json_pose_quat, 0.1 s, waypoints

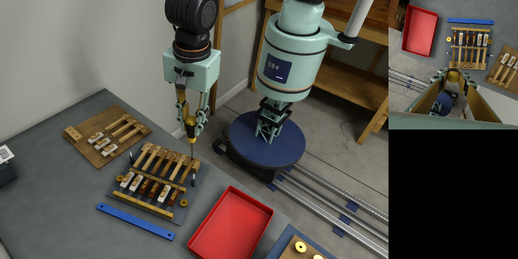R 785 46 224, 0 0 -100, 25 -97 0, 31. Base. Camera 1207 422 785, -53 -46 -72, -66 75 1
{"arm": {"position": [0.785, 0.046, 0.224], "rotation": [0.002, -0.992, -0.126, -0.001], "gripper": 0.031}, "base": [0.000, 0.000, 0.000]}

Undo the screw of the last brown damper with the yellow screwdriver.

{"arm": {"position": [0.785, 0.046, 0.222], "rotation": [-0.001, -0.929, -0.370, -0.002], "gripper": 0.022}}
